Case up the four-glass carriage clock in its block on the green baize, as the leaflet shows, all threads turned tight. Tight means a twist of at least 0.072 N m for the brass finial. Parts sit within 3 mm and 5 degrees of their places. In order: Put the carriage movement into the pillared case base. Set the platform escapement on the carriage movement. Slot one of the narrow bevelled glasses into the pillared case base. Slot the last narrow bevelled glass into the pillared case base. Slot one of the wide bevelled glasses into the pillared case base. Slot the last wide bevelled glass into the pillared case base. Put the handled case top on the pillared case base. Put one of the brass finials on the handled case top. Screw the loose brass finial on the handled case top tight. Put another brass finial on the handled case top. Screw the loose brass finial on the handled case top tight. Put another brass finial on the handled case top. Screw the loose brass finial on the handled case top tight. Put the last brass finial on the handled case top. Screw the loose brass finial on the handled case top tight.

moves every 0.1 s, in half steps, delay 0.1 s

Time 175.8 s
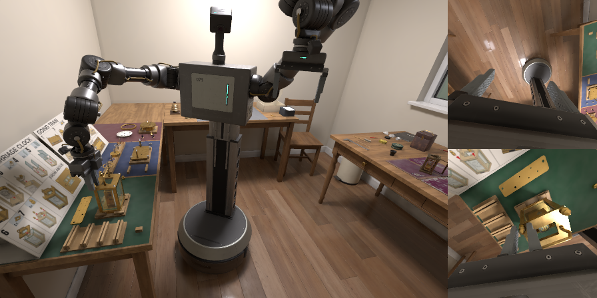C526 R385625413502600500490500599019e377530469 L555534413500600500405500531110e593468464

R500498500497370500500e502500499
R500500500497370500500e498500501
R500500500497372500500e500500500
R500500500497370500500e500500500
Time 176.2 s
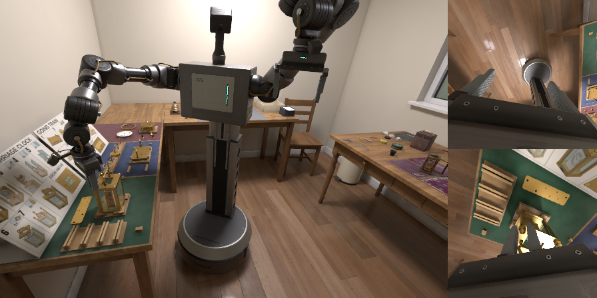C526 R385625413502600501411501546019e377530469 L555534413500600500405500531110e593468464

R500500500497370500500e498500501
R500498500497372500500e500498500
R500500500497372500500e500502500
R500500500497372500500e500500500
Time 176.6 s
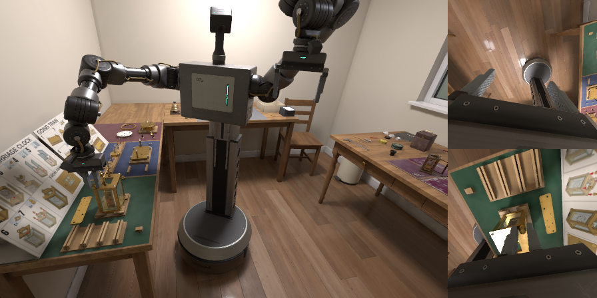C526 R385625413502600500409502460019e377530469 L555534413500600500405500531110e593468464

R500500500497372500500e500500500
R498498501497372500500e500498500
R498500501498370501500e502498499
R500500500497370500500
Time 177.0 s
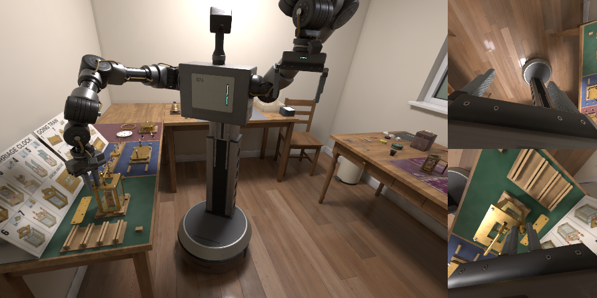C526 R385625413502600500473501404019e377530469 L555534413500600500405500531110e593468464

R500500500499380498481
R501500502500420500500
hold
R501500502500494500500
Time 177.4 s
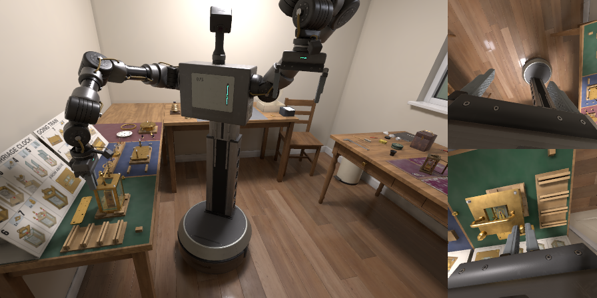C526 R385625413501600501530500404013e378527469 L555534413500600500405500531110e593468464

hold
hold
R501500502500550500500
R501500502500598500500
R501500502503626500500
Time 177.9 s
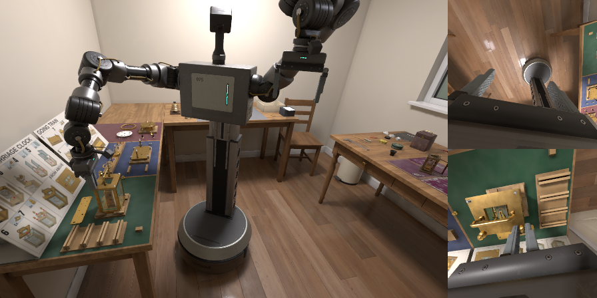C526 R385625413501600501520500402013e378528469 L555534413500600500405500531110e593468464

R501500502503630500500
R500500500502630499500
R500500500502628499500
R500500500502628499500
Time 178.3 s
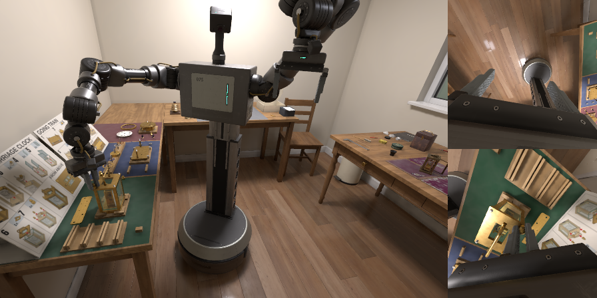C526 R385625413501600500430501429013e375534470 L555534413500600500405500531110e593468464

R500500500503630500500e500508500
R500500500503630500500e500498500
R500500500503628500500
R500500500503628500500e502500499
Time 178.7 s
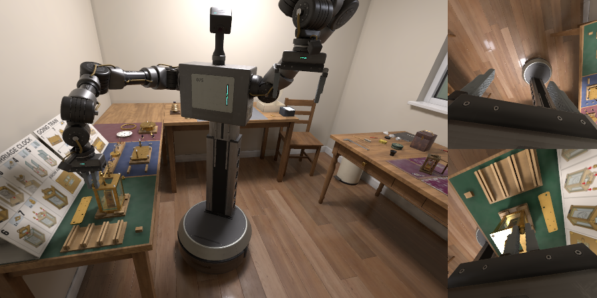C526 R385625413502600500400502498013e375536470 L555534413500600500405500531110e593468464

R500500500503628500500e500496500
R500500500503628500500e500498500
R500500500503628500500e500498500
R500500500503630500500e500500500
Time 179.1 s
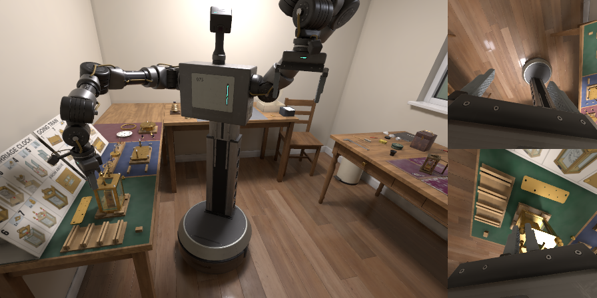C526 R385625413502600500444501583013e375536470 L555534413500600500405500531110e593468464

R500500500503628500500e500500500
R500500500503630500500e500500500
R500500500503628500500e502498499
R500500500503628500500e502500499
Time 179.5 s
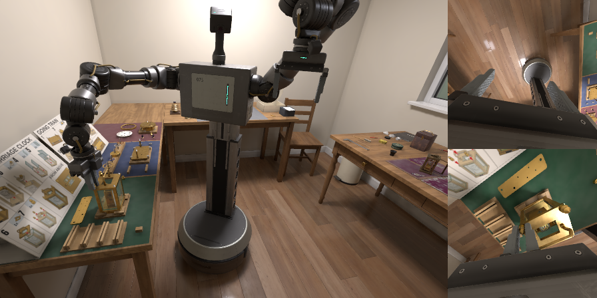C526 R385625413502600500528500596013e374536470 L555534413500600500405500531110e593468464

R500500500503628500500e502502499
R500500500503628500500e502502499
R500500500504630499500e503500497
R501500502503630500500e502498499
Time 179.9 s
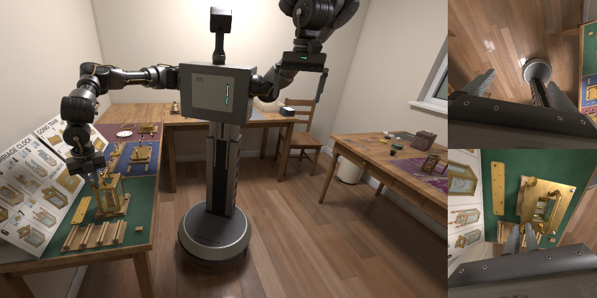C526 R385625413501600500587499549013e374536470 L555534413500600500405500531110e593468464

R501500502503630500500e500500500
R501500502502628499500e497500503
R501500502502622499510
R501498502502582499506
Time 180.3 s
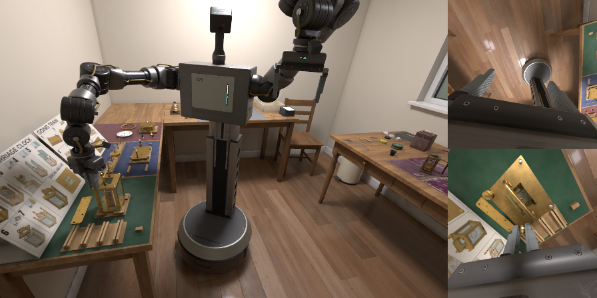C526 R385625413501600500589499455013e374537470 L555534413500600500405500531110e593468464

hold
R500500500
hold
R500500500
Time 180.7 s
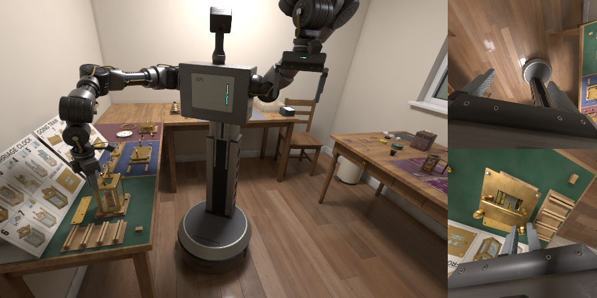C526 R385625413502600500575499434019e374538470 L555534413500600500405500531110e593468464

R500500500500500500500
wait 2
R500498500500454500500
R500498500498406501500e504480499
R500498500497380500500
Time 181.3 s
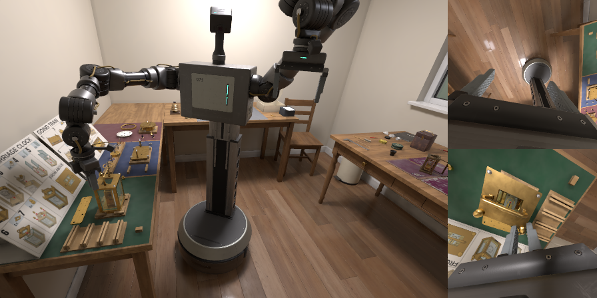C526 R385625413502600501586499449019e375536470 L555534413500600500405500531110e593468464

R501500502497376500500e507468499
R500500500499378498500
R498500501497376500500
R498498501497378500500e504486499
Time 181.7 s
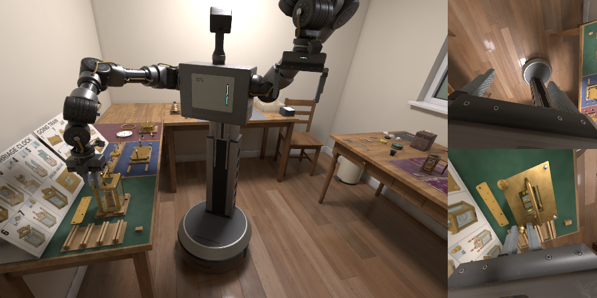C526 R385625413502600500598498520019e376532469 L555534413500600500405500531110e593468464

R501500502498378501500e502500499
R500498500498378501500
R500500500497376500500e502500499
R500498500497376500500e498500501
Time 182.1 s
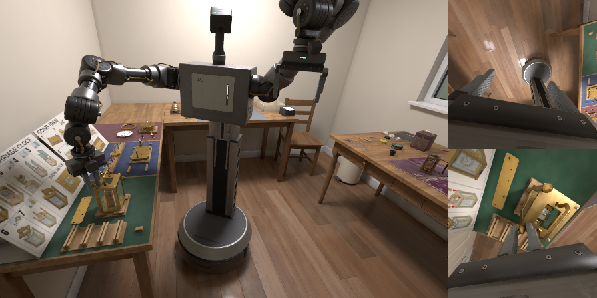C526 R385625413501600501550499587019e377530469 L555534413500600500405500531110e593468464

R500500500497376500500e497508500
R500500500497378500500
R500500500497378500500e502498499
R500500500497376500500e500502500
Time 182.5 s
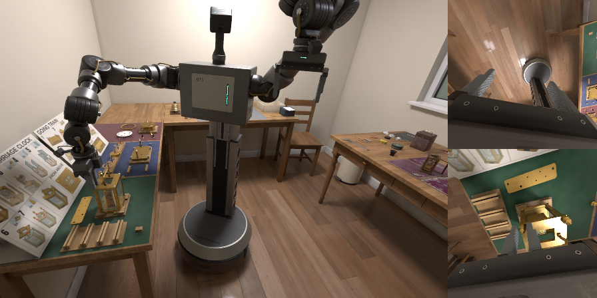C526 R385625413502600500469500595019e376530469 L555534413500600500405500531110e593468464

R500500500498376501500e500504500
R498500501498378501500e502500499
R500498500499378498500e500500500
R500498500499376498500e500500500
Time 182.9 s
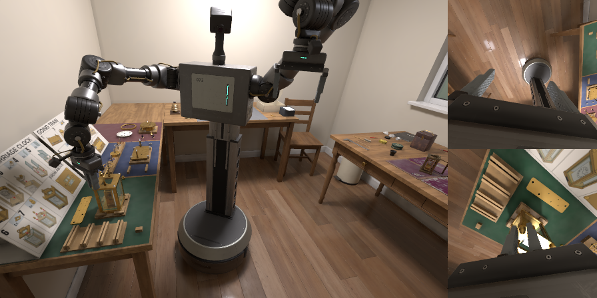C526 R385625413501600501408501540019e377530469 L555534413500600500405500531110e593468464

R500500500497376500500e500500500
R500500500497376500500e498500501
R500500500497376500500e497500503
R500500500497376500500e500498500
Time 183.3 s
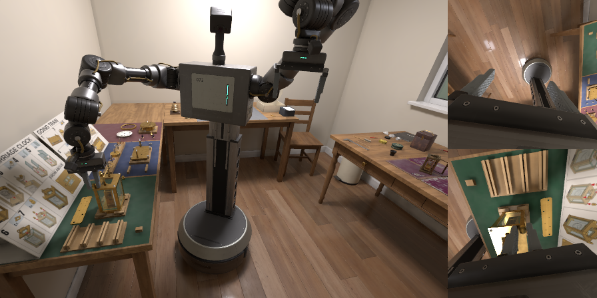C526 R385625413502600500415502448019e377530469 L555534413500600500405500531110e593468464

R500500500497378500500e502498499
R500498500499378498500
R500500500500384500481
R500498500500424500500
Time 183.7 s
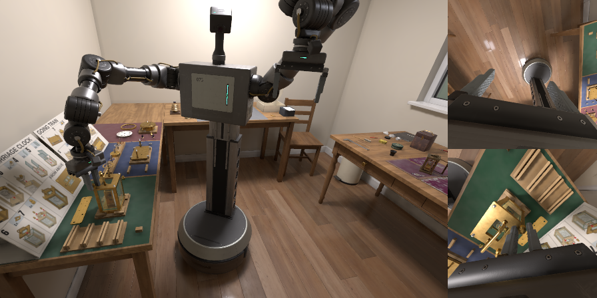C526 R385625413502600500472501404019e377529469 L555534413500600500405500531110e593468464

R501500502500466500500
hold
hold
hold
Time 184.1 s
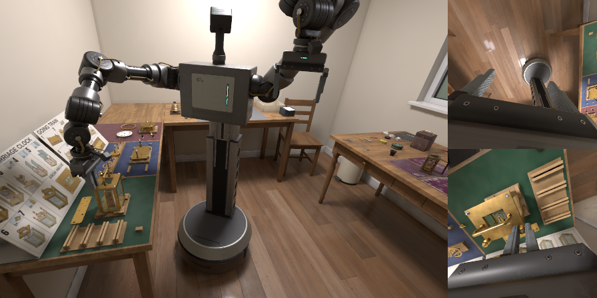C526 R385625413502600501506501400013e378527468 L555534413500600500405500531110e593468464

hold
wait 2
R500500500500548500500
R500500500500594500500
R500500500500620500500
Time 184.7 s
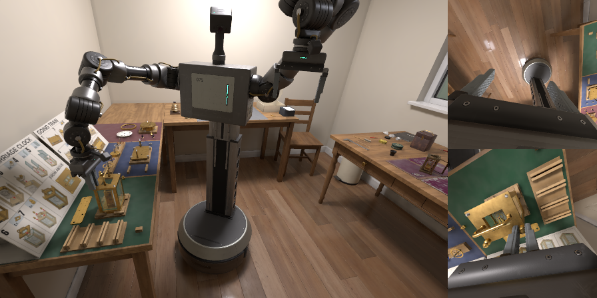C526 R385625413501600501496501400013e378528469 L555534413500600500405500531110e593468464

R500500500503622500500
R500500500503624500500
R501500502503622500500
R501500502502622499500
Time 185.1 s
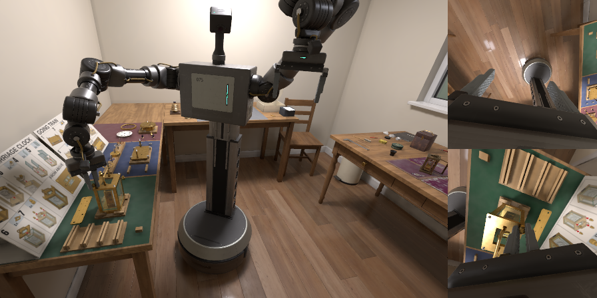C526 R385625413501600501423501436013e376533469 L555534413500600500405500531110e593468464

R501500502502624499500e493514504
R501500502503622500500e500498500
R501500502503622500500e502498499
R501500502503622500500e500498500
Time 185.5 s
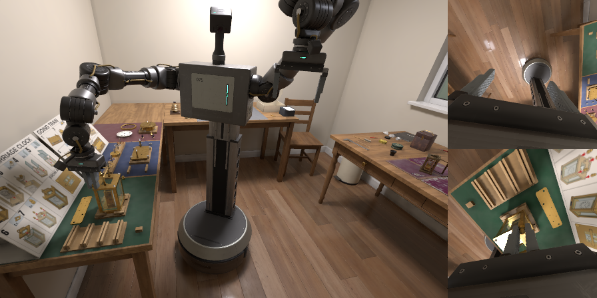C526 R385625413502600500401501515013e375536470 L555534413500600500405500531110e593468464

R501500502503624500500e500498500
R501500502503622500500e502502499
R501500502503624500500e502500499
R501500502503624500500e500500500
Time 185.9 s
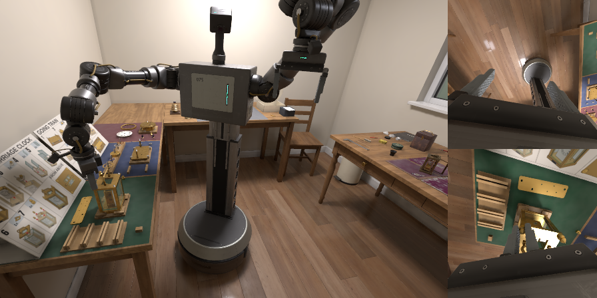C526 R385625413501600500454500589013e375536470 L555534413500600500405500531110e593468464

R501500502502624499500e498500501
R500500500502624499500e498500501
R498500501503624500500e500500500
R498500501503624500500e502502499
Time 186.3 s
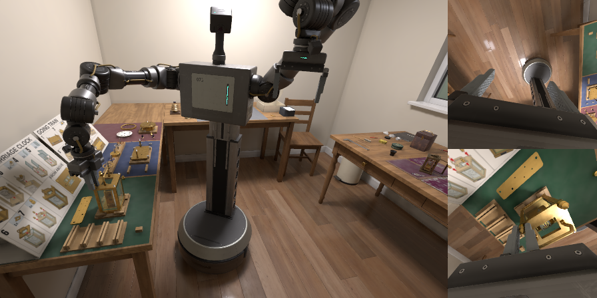C526 R385625413502600500526500597013e374536470 L555534413500600500405500531110e593468464

R501500502503624500500e500498500
R501500502503626500500
R501498502503624500500e500500500
R501500502502624499500e498500501
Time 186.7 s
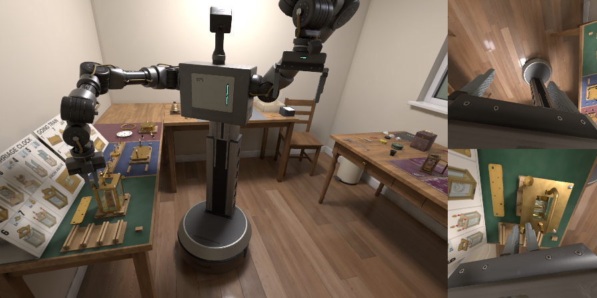C526 R385625413501600500590499544013e375536470 L555534413500600500405500531110e593468464

R501498502502624499500e498500501
R500498500502624499500
R500498500503616500500
R500500500502576499500
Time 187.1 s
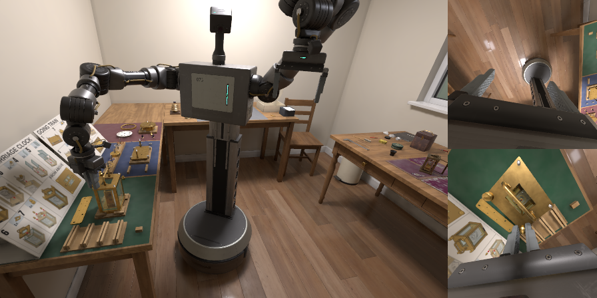C526 R385625413502600500593499462013e374537470 L555534413500600500405500531110e593468464

R500500500500534500510
R500500500500508500506
hold
hold
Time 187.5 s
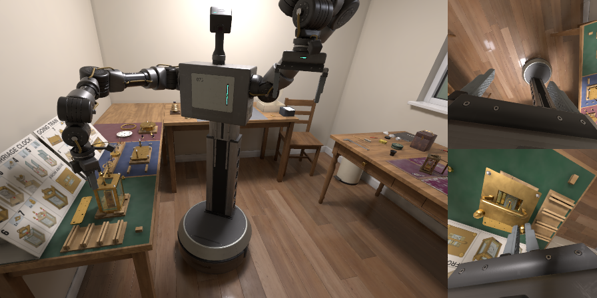C526 R385625413502600501575499434016e374539470 L555534413500600500405500531110e593468464

hold
hold
R500474500e498468504
R500448503500498500511e500446506
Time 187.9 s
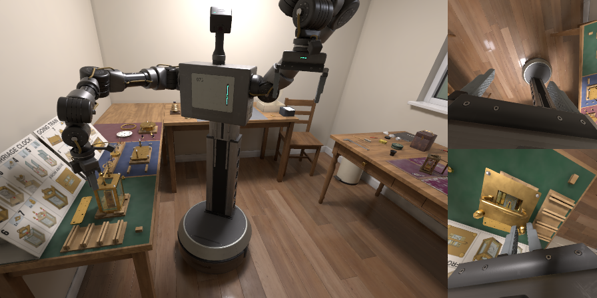C526 R385625413502600501575499433019e374539470 L555534413500600500405500531110e593468464

R500430506500492500500e499432511
R500434516500482500500e493440516
R497458537500454500500e476448531
R494480558498426501500
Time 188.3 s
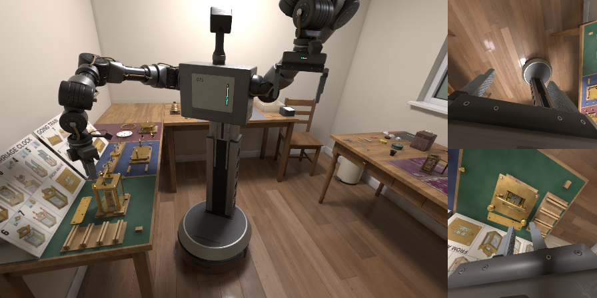C526 R385612416501600500583499445030e372526473 L556534413500600500405500531110e593468464

R491498573498406501500
R491500579499400498500
R492502583500396500500e453476559
R493506582500394500500e454486557
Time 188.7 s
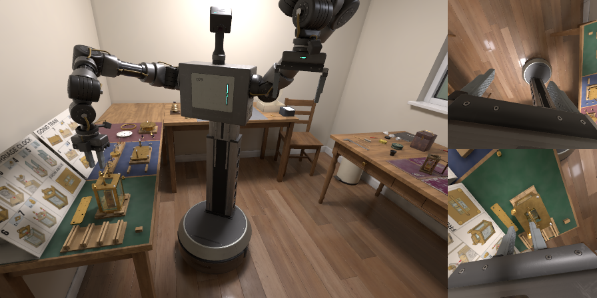C526 R383612431501600500600499509030e362521485 L555534413500600500405500531110e593468464

R495524580500394500500
R493544582500396500500
R492568583500394500500
R492580580500394500500
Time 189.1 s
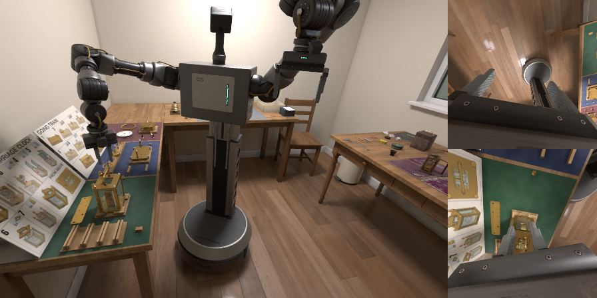C526 R382617445501600500575500566030e356521492 L555534413500600500405500531110e593468464

R493590582500394500500e461560541
R493588579498396501500e464568541
R493586579498400501500e467576544
R492580575500404500500e471572546
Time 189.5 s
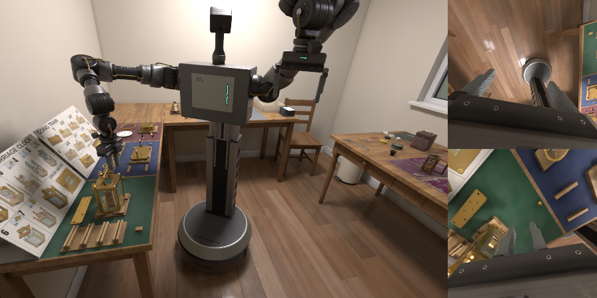C526 R381635461500600500512500599030e348532501 L555534413500600500405500531110e593468464

R495570565500418500500e479554537
R494554549500434500500
R497536531498456501500
R500528518500476500500
